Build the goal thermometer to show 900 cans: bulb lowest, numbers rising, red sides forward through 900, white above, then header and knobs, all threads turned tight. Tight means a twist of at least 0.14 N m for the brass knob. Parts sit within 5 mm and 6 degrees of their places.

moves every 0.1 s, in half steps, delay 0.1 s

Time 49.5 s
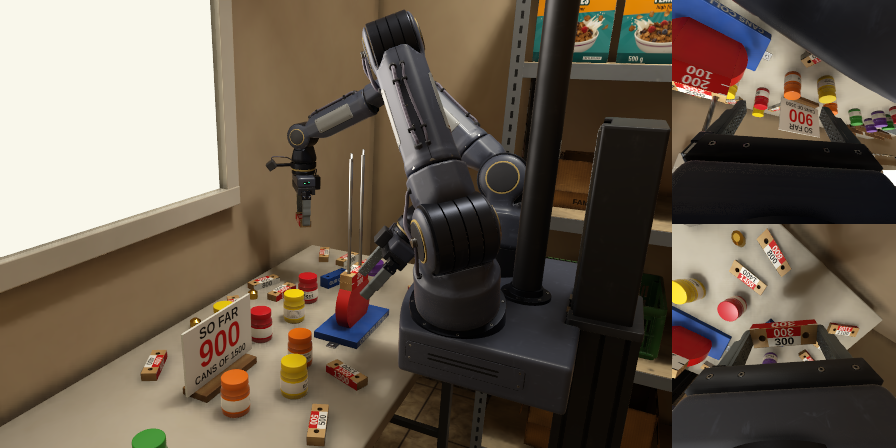C517 R478606609499600500472500596089e541514582 L512612505438579497506500400107e523494490

R518408413499424498500 L427500425500422500500e434506466
R518410409499422498500 L423498431500420500500e433508458
R519414406500422500500 L424496438500422500500
R519418406500422500500 L424494444500424500500
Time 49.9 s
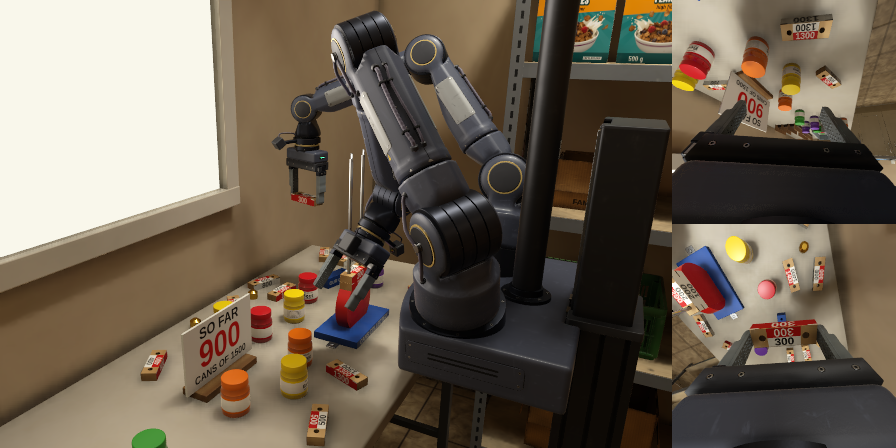C517 R481587591500600500425500566089e551501577 L496612491451579464559500420107e510495483

R522418402500422500500 L423492447498422501500
R520424403499424498500 L423492451500424500500
R521424401499422498500 L423492456503424501500
R522426398500420500500 L423492460506424499500
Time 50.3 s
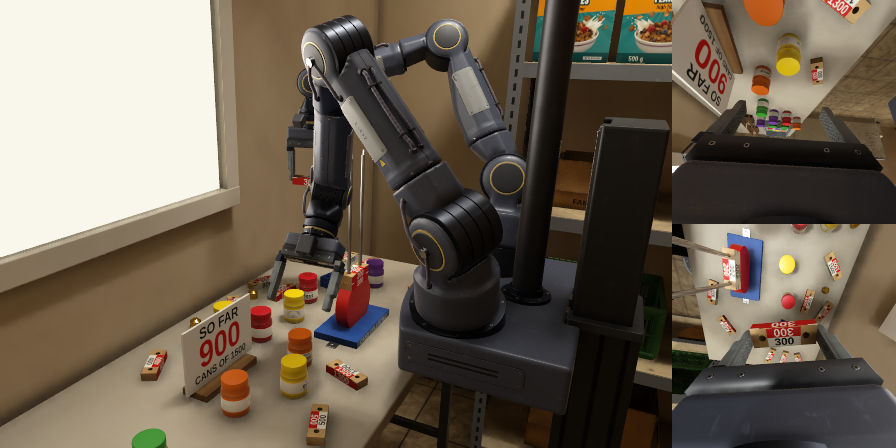C517 R485571571500600500401500515089e561493572 L480611480479579443593500464107e500497474

R522428398500422500500 L426494467515426500500
R522430398500424500500 L426496472522428501500
R522432398499424498500 L425498475527430506500
R523434395499422498500 L423498475526428508500
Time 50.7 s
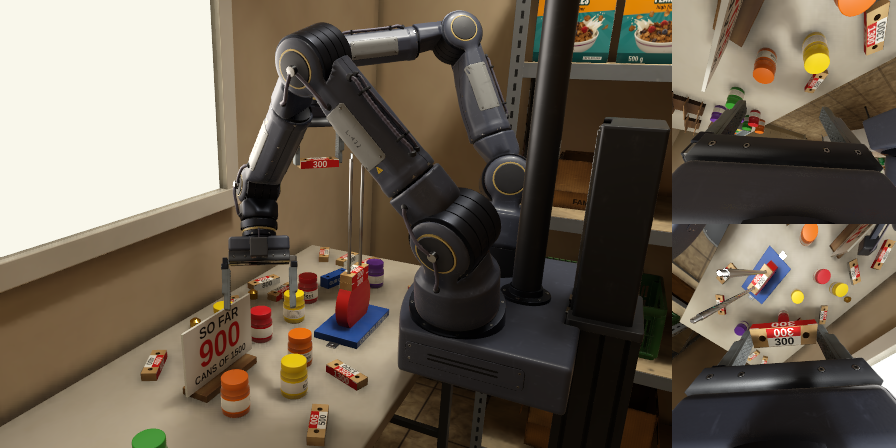C517 R490556549500600501409500458089e566489567 L464610474510586450598500518107e491500463

R525436390500424500500 L421498476525428511500
R524438388498430501500 L418500478524428515500
R526444387498444501500 L415502477522428519500
R526454392499464498500 L416504479518428520500
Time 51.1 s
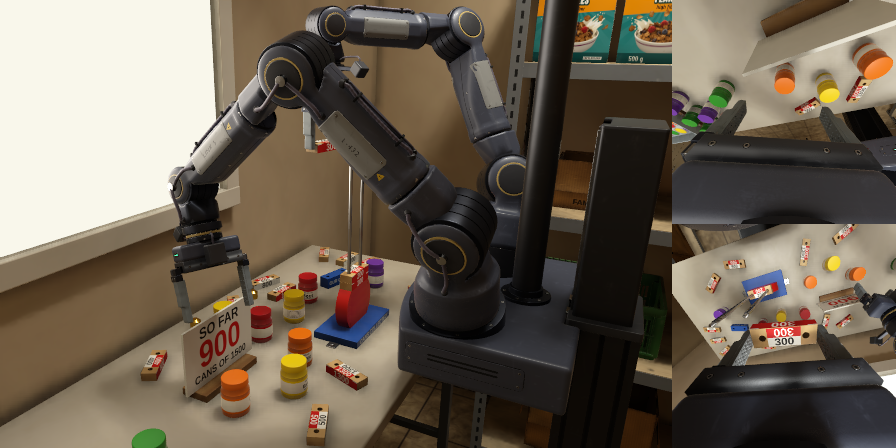C517 R494542526500600500443500418089e565487563 L446610469522594475575500566107e485504452

R523466404500480500500 L413506478515428524500
R517478425 L413508478513430525500
R514488448 L407512478510430526500
R509494467 L399520475507430525500
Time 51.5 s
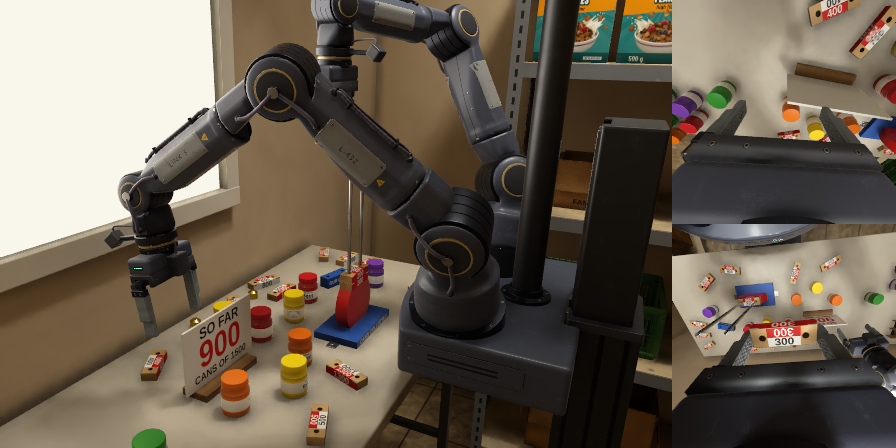C517 R498536507499600500454500411089e560487556 L427612464514599496531500595107e481508447

R508498488 L394532473503444521500
L390542470500460515500
R503500501 L406546476500480509500
L429544484
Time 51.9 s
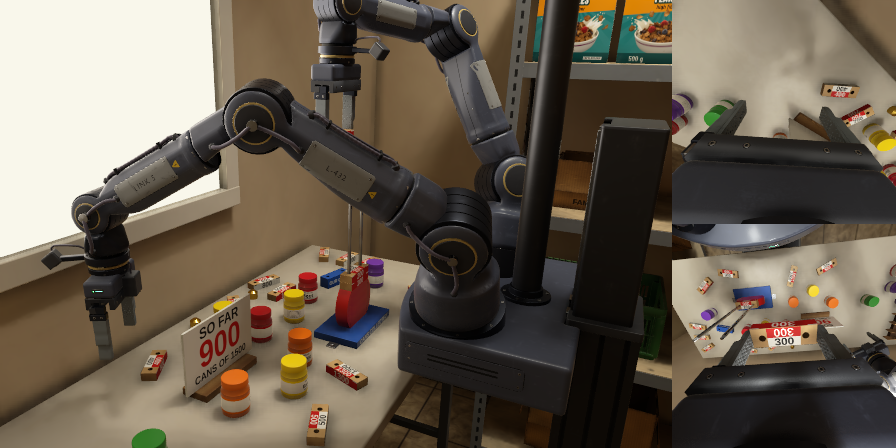C517 R499536505499600500454500411089e560487554 L404619458501600500494500600107e473520447

L457538491
L480528496
L496514500
hold
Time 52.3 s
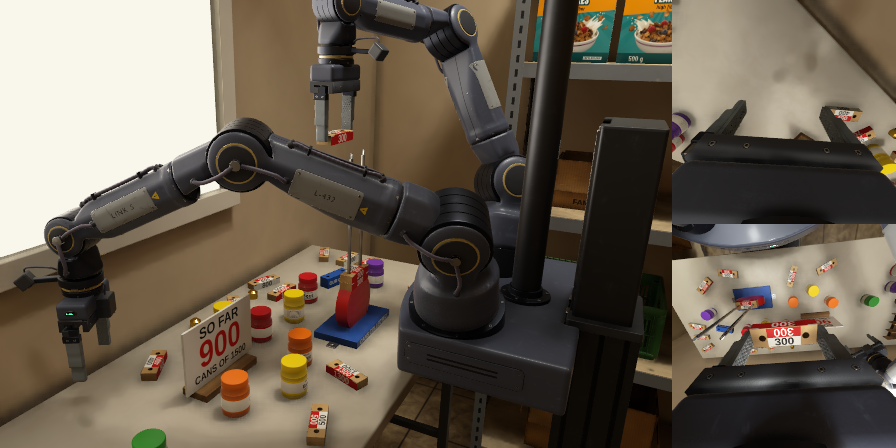C517 R499536505500600500454500411089e559487554 L395627456501600500493500600107e466534448

L503498501
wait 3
L503498503
R505498502 L504496505
hold
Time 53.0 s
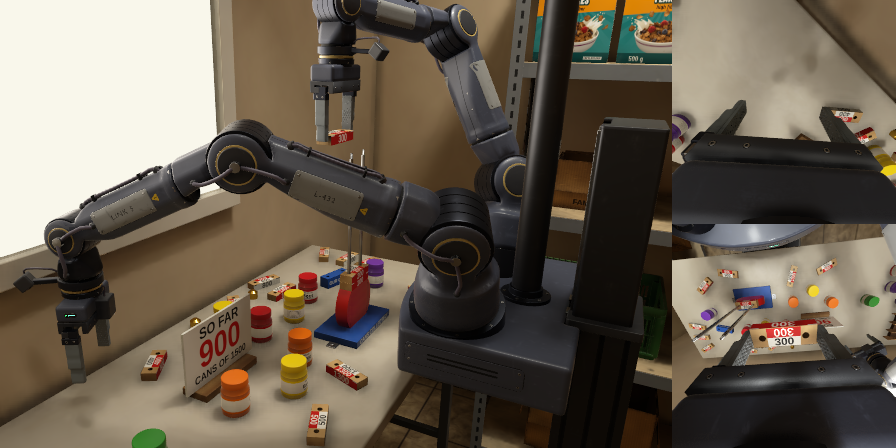C517 R499536505500600500454500411089e559487554 L395627456501600500494500600107e466534448

L505496502
hold
L503498501
B500498500
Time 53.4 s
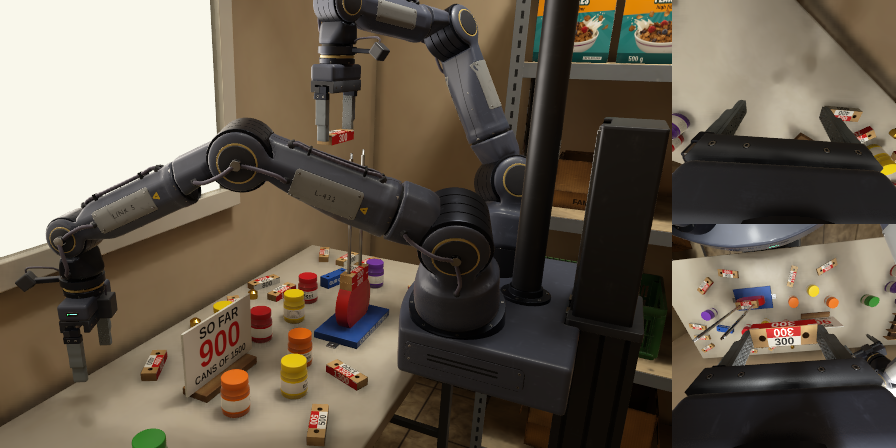C517 R499536505500600500454500411089e560487554 L396627456501600500494500600107e466534448

B502490500
B505476500
B507461500
R505500511 B509450500
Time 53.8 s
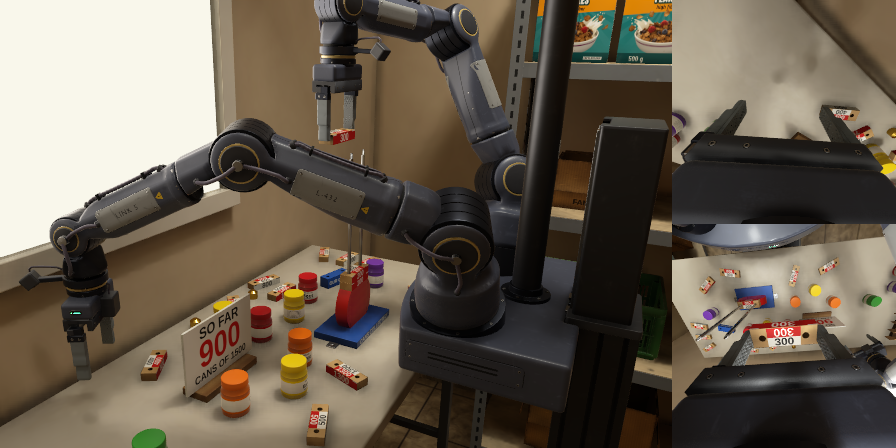C517 R500536508500600501454500411089e561487558 L397627460501600501494499600107e467534452

B510444500
B510444500
B509448500
B508457500
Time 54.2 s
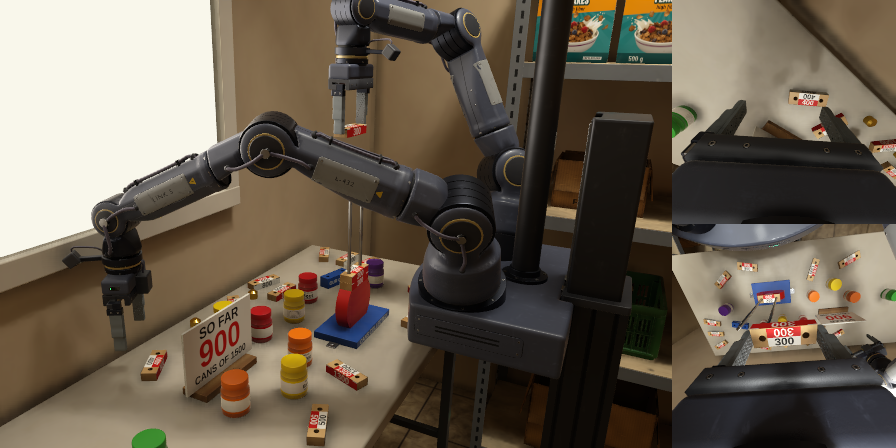C517 R507536532499600500454500411089e568487580 L404627483500600500494500600107e474534474

B506471500
R501498493 B503485500
hold
hold
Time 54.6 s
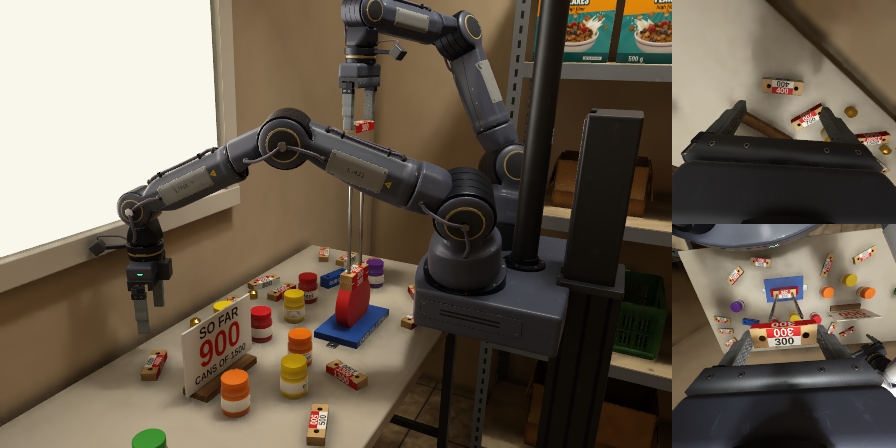C517 R511536545499600500454499411089e572487593 L408627496500600500494500600107e478534487

hold
hold
hold
hold
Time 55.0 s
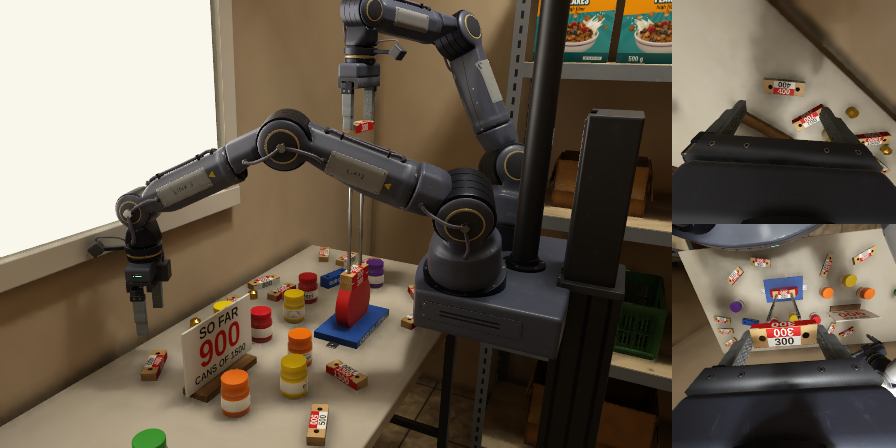C517 R511536544500600500454500411089e572487593 L408627495501600500494500600107e478534487

hold
R503516501 L502512499
R502534499 L502526499
R502544499 L500542500
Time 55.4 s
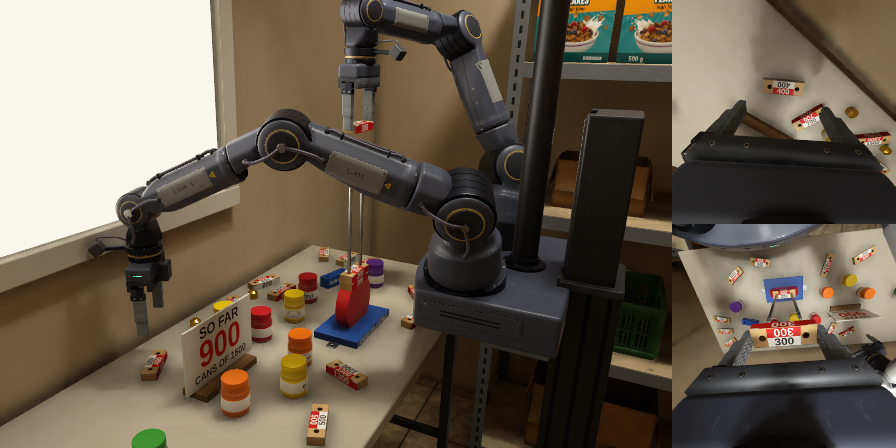C517 R511537544500600500454500411089e572487593 L408628495501600500494500600107e478535487

R502544499 L500548500
R503538501 L502544499
R503532503 L502530499
R503524503 L502514499
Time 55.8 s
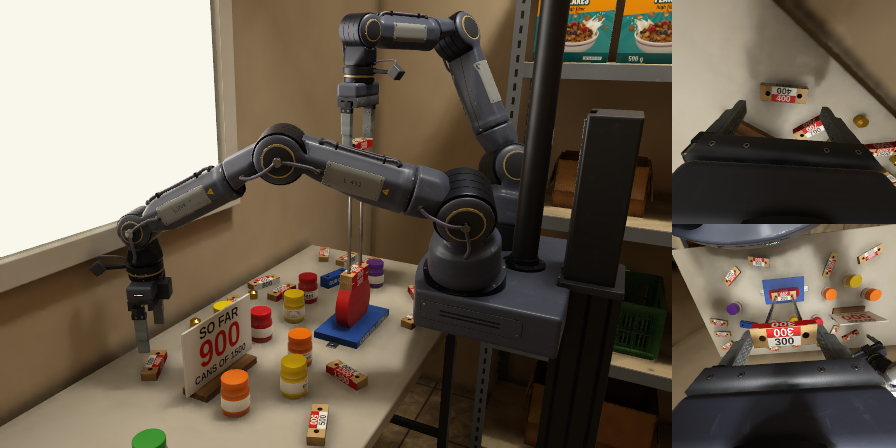C517 R511546544500600500454500411089e571487594 L407638495501600500494500600107e476541487

R503518501
R504512500
R503508501
hold
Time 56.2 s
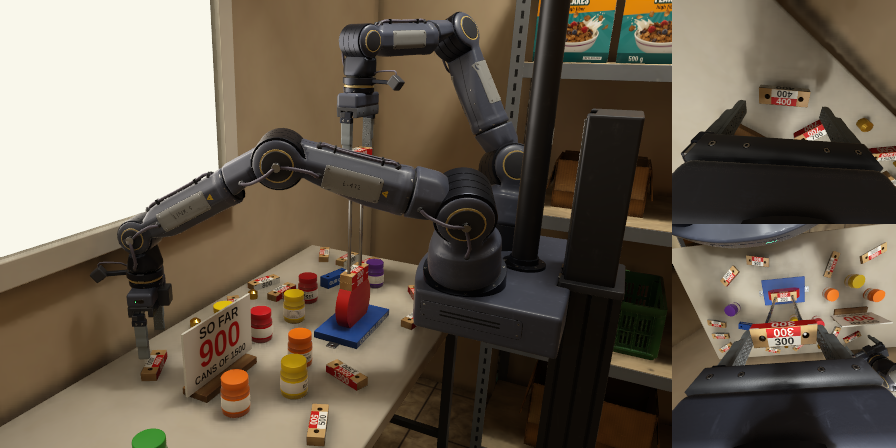C517 R511551544500600500454500411089e570488595 L407640495501600500494500600107e475543487

hold
hold
R504508500502500504500 L501512502
R503516501504500509500 L501530502
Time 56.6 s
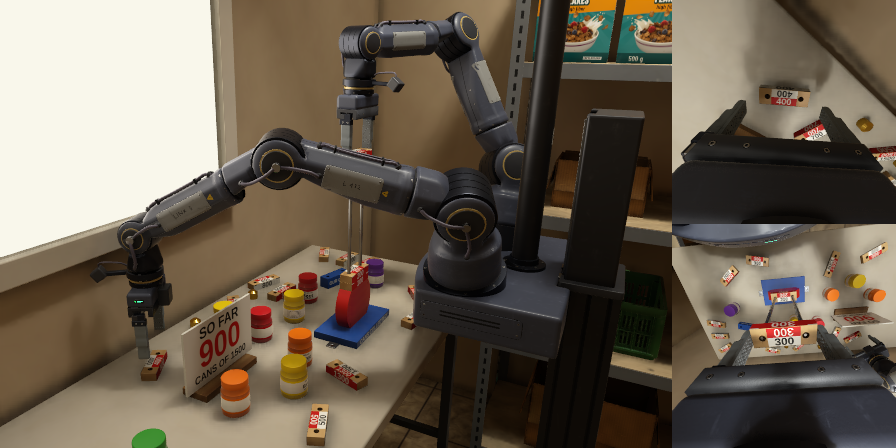C517 R511552544499600500454500411089e570488595 L407640495501600500494500600107e475542487

R503522501509500520500 L503548501500502500500
R501522502516500530500 L502552499
R501524502518500536500 L502546499
R501524502518500536500 L503534501501500502477
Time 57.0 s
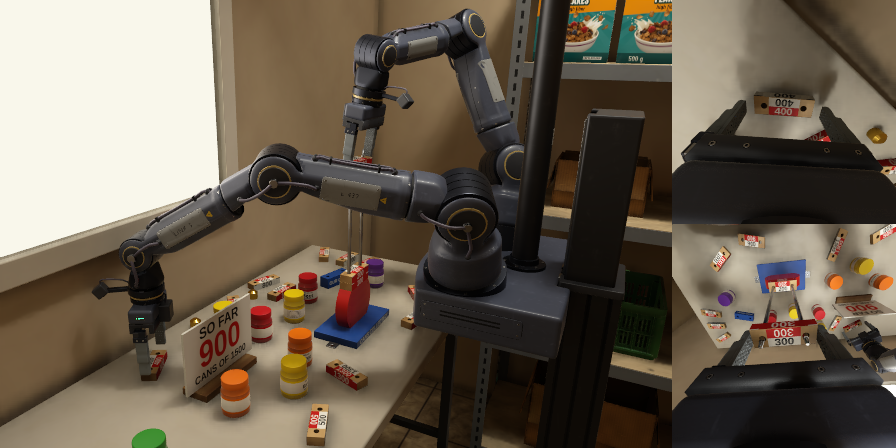C517 R510557544480597511454500411089e576485593 L407651495501600500495500600107e474552488

R501524502518500536500 L503516501
R501522502517500534500 L503504501
R501522502517500534500
R501524502517500534500
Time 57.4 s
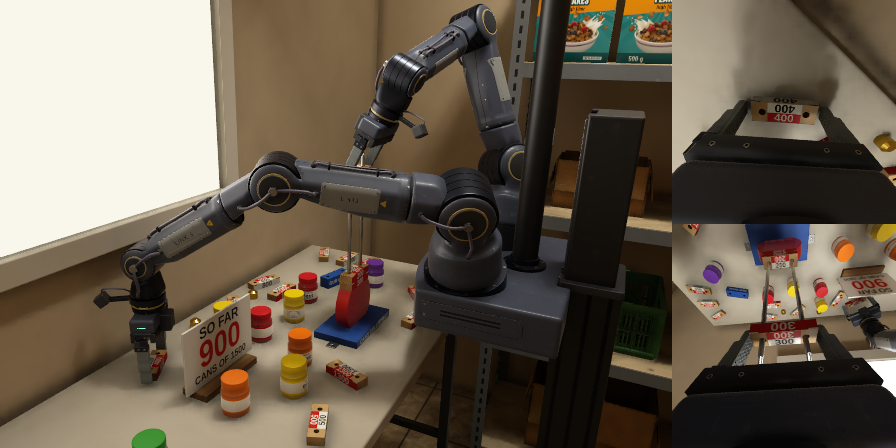C517 R510561544459588521454500411089e579483590 L407653495500600501495499600097e473553488

R501528502515498528500
R501530502512498521500
R501540502504500509500
R503550501498500495500
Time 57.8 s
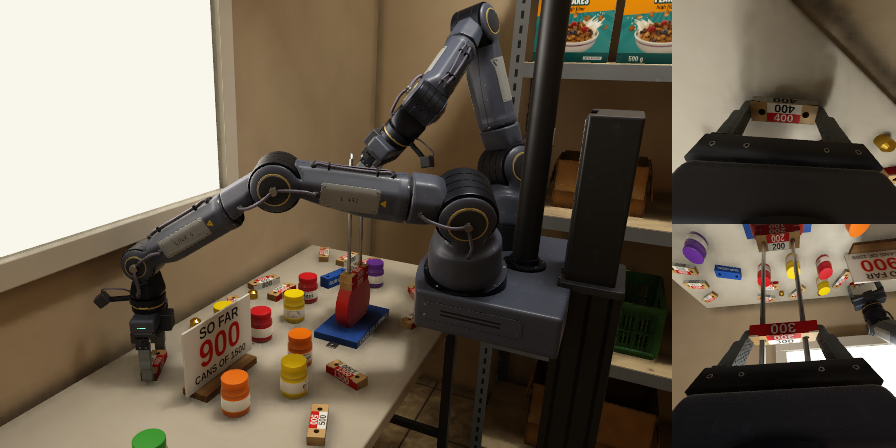C517 R510568544443576530454500411089e579483585 L407653495500600501495499600089e473553488

R503560501
R503566501
R503568501
R503566501
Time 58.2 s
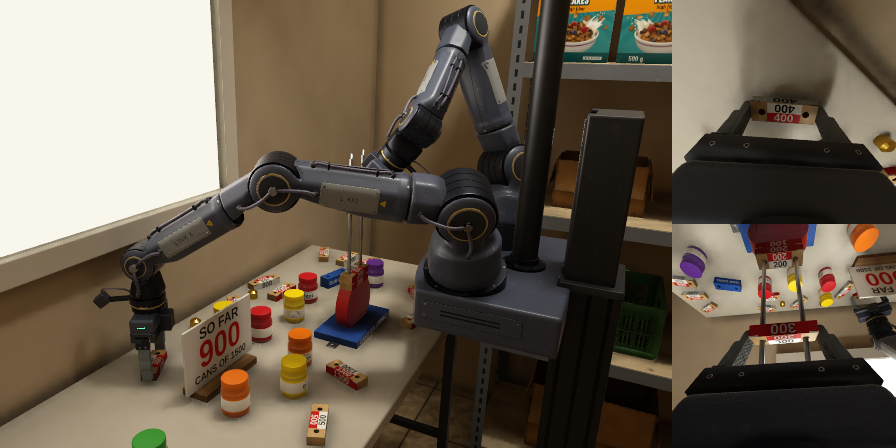C517 R510581544445579529454500411089e572485581 L407653495500600501495499600089e473553488

R503568501
R502570499
R504570500
R504568500
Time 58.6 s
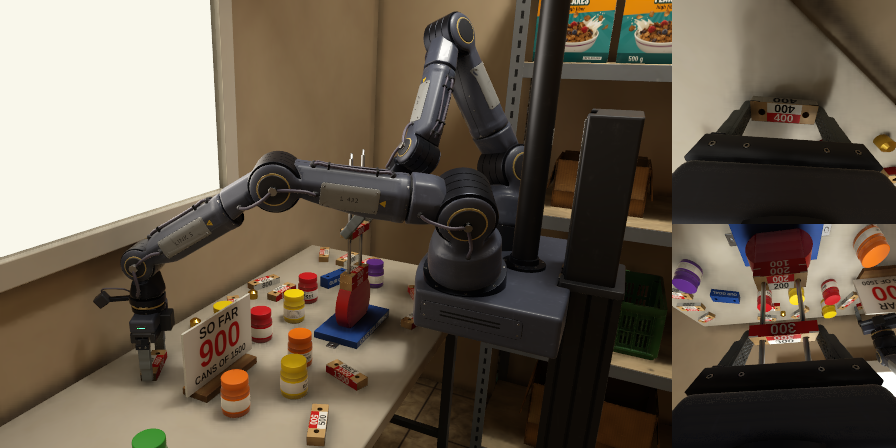C517 R510596544445579529454500411089e563489574 L407653495500600501495499600089e473553488

R502566499
R502562499
R504552498
R502542499
